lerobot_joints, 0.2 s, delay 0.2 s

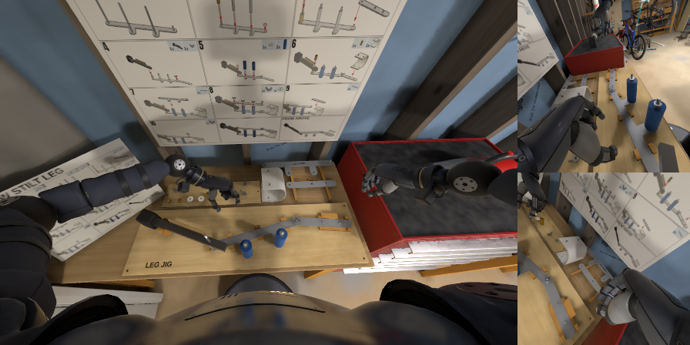R joints 16 107 -45 127 94 -18 -2, 385 -363 251, -1 9 -100, 90 43 3, 3, tips 15 38 125, 21 56 125, 4 56 125, -13 57 122, -28 58 109. L joints 57 48 -84 99 110 -51 -34, 405 98 146, -40 -16 -90, -29 96 -5, 35, tips 15 -12 124, 15 -81 126, 6 -44 74, -10 -40 66, -21 -39 60. Torso joints 854. Base. Camera 124 -3 725, 59 -3 -80, -4 -100 0
{"right_j1.pos": 16.0, "right_j2.pos": 107.5, "right_j3.pos": -45.4, "right_j4.pos": 126.6, "right_j5.pos": 94.4, "right_j6.pos": -18.3, "right_j7.pos": -1.8, "right_grip.pos": 4, "right_thumb_x.pos": 15.1, "right_thumb_y.pos": 37.6, "right_thumb_z.pos": 124.6, "right_index_x.pos": 21.3, "right_index_y.pos": 56.0, "right_index_z.pos": 124.9, "right_middle_x.pos": 4.4, "right_middle_y.pos": 56.1, "right_middle_z.pos": 124.8, "right_ring_x.pos": -12.8, "right_ring_y.pos": 56.7, "right_ring_z.pos": 121.7, "right_little_x.pos": -27.6, "right_little_y.pos": 58.5, "right_little_z.pos": 109.4, "left_j1.pos": 57.4, "left_j2.pos": 48.2, "left_j3.pos": -83.8, "left_j4.pos": 98.5, "left_j5.pos": 110.1, "left_j6.pos": -50.9, "left_j7.pos": -34.4, "left_grip.pos": 37, "left_thumb_x.pos": 14.8, "left_thumb_y.pos": -12.3, "left_thumb_z.pos": 124.1, "left_index_x.pos": 14.7, "left_index_y.pos": -81.2, "left_index_z.pos": 125.6, "left_middle_x.pos": 6.3, "left_middle_y.pos": -43.7, "left_middle_z.pos": 74.3, "left_ring_x.pos": -10.2, "left_ring_y.pos": -40.5, "left_ring_z.pos": 66.1, "left_little_x.pos": -21.2, "left_little_y.pos": -38.8, "left_little_z.pos": 59.8, "t1.pos": 854.2, "forward.pos": 0.0, "left.pos": 0.0, "turn_left.pos": 0.0}

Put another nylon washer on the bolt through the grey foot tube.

{"right_j1.pos": 16.0, "right_j2.pos": 107.4, "right_j3.pos": -45.3, "right_j4.pos": 126.5, "right_j5.pos": 94.4, "right_j6.pos": -18.3, "right_j7.pos": -1.8, "right_grip.pos": 3, "right_thumb_x.pos": 15.1, "right_thumb_y.pos": 37.7, "right_thumb_z.pos": 124.7, "right_index_x.pos": 21.3, "right_index_y.pos": 56.1, "right_index_z.pos": 124.9, "right_middle_x.pos": 4.4, "right_middle_y.pos": 56.0, "right_middle_z.pos": 124.7, "right_ring_x.pos": -12.8, "right_ring_y.pos": 56.7, "right_ring_z.pos": 121.7, "right_little_x.pos": -27.6, "right_little_y.pos": 58.4, "right_little_z.pos": 109.5, "left_j1.pos": 53.5, "left_j2.pos": 53.8, "left_j3.pos": -80.6, "left_j4.pos": 88.2, "left_j5.pos": 117.9, "left_j6.pos": -50.5, "left_j7.pos": -44.8, "left_grip.pos": 37, "left_thumb_x.pos": 14.4, "left_thumb_y.pos": -12.0, "left_thumb_z.pos": 124.1, "left_index_x.pos": 14.7, "left_index_y.pos": -81.4, "left_index_z.pos": 125.6, "left_middle_x.pos": 6.3, "left_middle_y.pos": -43.7, "left_middle_z.pos": 74.4, "left_ring_x.pos": -10.2, "left_ring_y.pos": -40.6, "left_ring_z.pos": 66.1, "left_little_x.pos": -20.9, "left_little_y.pos": -38.7, "left_little_z.pos": 59.8, "t1.pos": 854.3, "forward.pos": 0.0, "left.pos": 0.0, "turn_left.pos": 0.0}
